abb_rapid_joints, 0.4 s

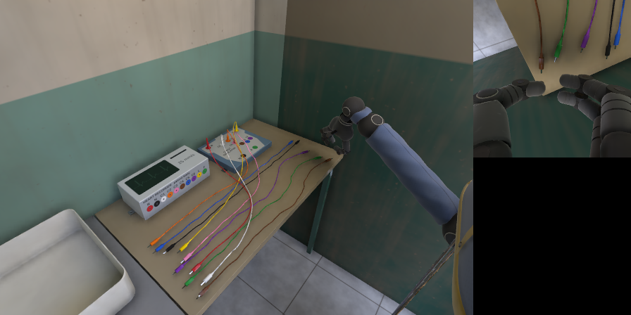R joints -5 8 29 119 -6 -99 5, 551 -601 84, 22 -31 -93, 86 -38 33, 20, tips 0 -22 158, 15 21 160, -15 20 160. Torso joints 931. Base. Camera 309 452 778, 48 -64 -60, -81 -59 -2
MoveAbsJ [-4.9,7.6,29.2,119.2,-6.5,-98.5,4.7], vmax, fine, tool0;
g_MoveTo 19.9;
Set_thumb [0.0,-22.1,158.3];
Set_index [15.2,20.5,159.6];
Set_middle [-15.2,20.1,160.1];
Set_torso [930.9];
Set_base [0.0,0.0,0.0];

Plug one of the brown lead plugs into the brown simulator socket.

MoveAbsJ [0.8,6.9,31.9,112.2,-6.7,-107.9,-0.6], vmax, fine, tool0;
g_MoveTo 20.3;
Set_index [15.2,20.6,159.5];
Set_middle [-15.2,20.6,160.1];
Set_base [0.0,0.2,0.0];
